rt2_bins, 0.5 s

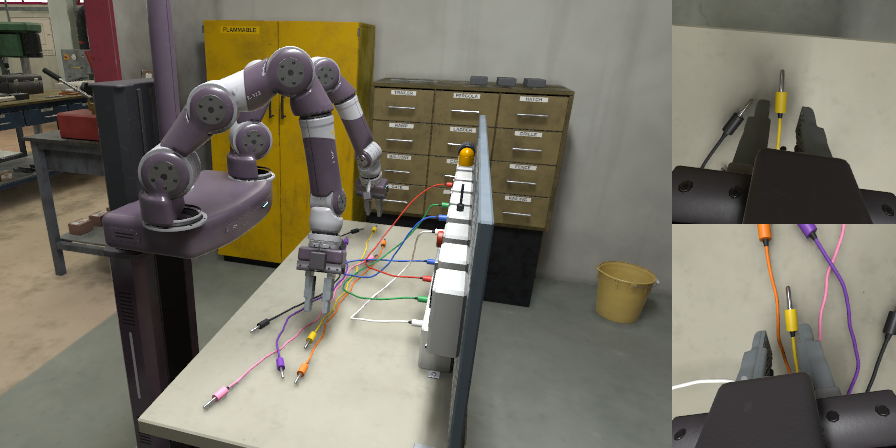R 368 -167 73, 3 -39 -92, -100 -4 -1, 27. L 362 472 80, 5 39 -92, 99 -12 0, 27. Base. Camera 634 -1025 591, -24 91 -35, 96 27 2

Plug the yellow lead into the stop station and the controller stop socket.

0 128 122 127 129 128 114 181 127 128 123 129 128 142 181 128 128 128
